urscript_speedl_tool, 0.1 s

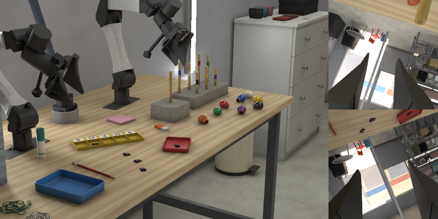R -270 444 1603, 83 54 -14, 31 -24 92, 75. L 55 411 1954, 50 65 -57, 64 17 75, 43. Camera 635, 0 29 96, 100 0 0

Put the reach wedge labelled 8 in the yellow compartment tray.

speedl(in_tool([-0.048, -0.040, -0.042, 0.25, -0.12, 0.10]), a=5) # right
rq_move(0) # right
speedl(in_tool([-0.041, -0.167, 0.142, 0.33, 0.27, 0.54]), a=5) # left
rq_move(129) # left
